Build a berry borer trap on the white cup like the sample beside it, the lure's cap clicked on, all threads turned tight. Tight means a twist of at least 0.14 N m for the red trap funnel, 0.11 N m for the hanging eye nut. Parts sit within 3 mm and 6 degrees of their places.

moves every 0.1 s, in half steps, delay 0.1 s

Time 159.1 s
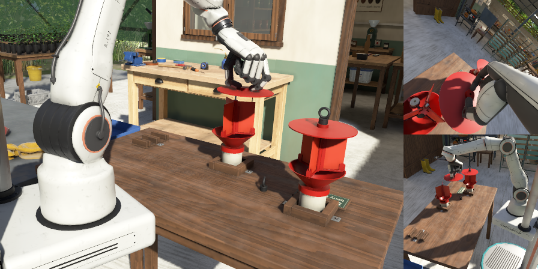C518 R538559540499600499589501454012t525542655i525586656m509564589r486561580l469560572e457476460

R523498503
hold
hold
R499498498
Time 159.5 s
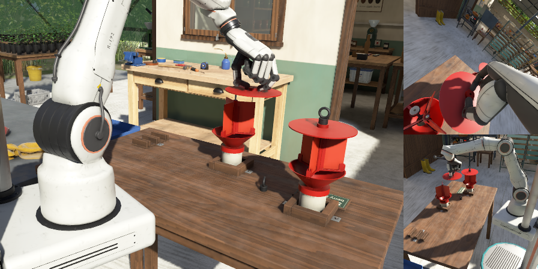C518 R543559541499600500590500455012t525542655i525586656m509564589r486561580l469560572e460478462

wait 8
R498496496
hold
hold
R498498496
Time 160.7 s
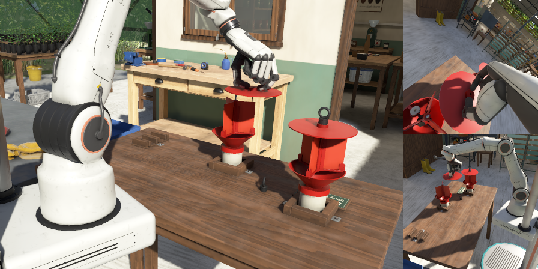C518 R543559541500600500590500455012t525542655i525586656m509564589r486561580l469560572e459478462

R497498499
R489500516
R479502538502500499500
R472504560
R467504574501500497500
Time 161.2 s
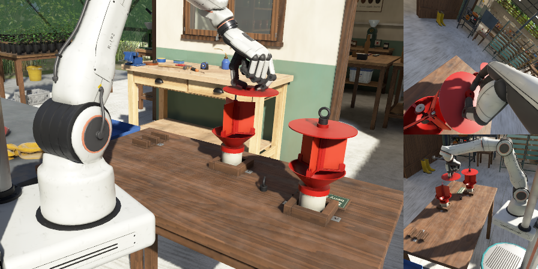C518 R540560547500600501589500455012t525542655i525586656m509564589r486561580l469560572e460480467

R464504577
R466506567504500498500
R477512547
R487518525t499507498
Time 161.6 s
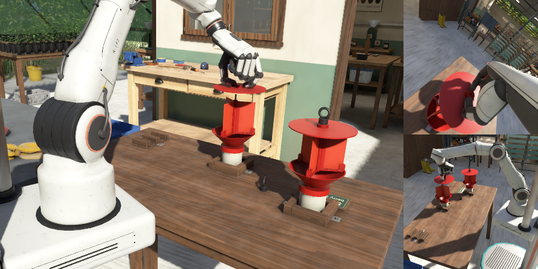C518 R532561563502600501589499455012t525542655i525586656m509564589r486561580l469560572e460486478

R495518509
R497514499
R500514496
R501512497
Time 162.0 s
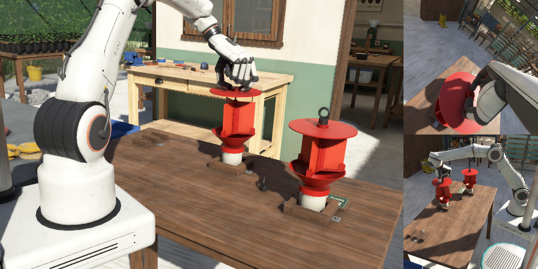C518 R531565566502600502589499455012t523542655i525586656m509564589r486561580l469560572e460487479

hold
hold
R500508496
R500518496
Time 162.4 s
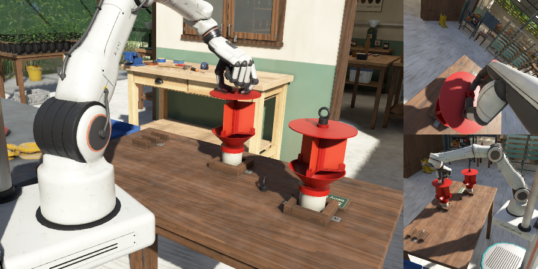C518 R531567566502600502589499455012t523542655i525586656m509564589r486561580l469560572e460487479

R498524496
R498530496
Rt502508498i501494499
hold
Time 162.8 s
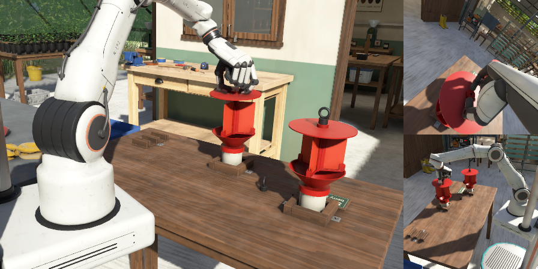C518 R531567566503600503590499455012t523541654i525586654m509564589r486561580l469560572e460487479

hold
R499522498
R499516498
R499510498
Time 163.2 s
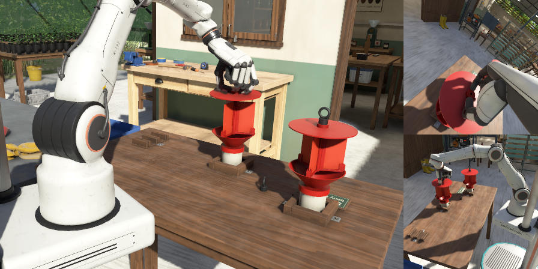C518 R531568566503600503590499455012t523542653i526586654m509564589r486561580l469560572e460487479

R498506496
R500504496
R500502496
R499504498500510500500
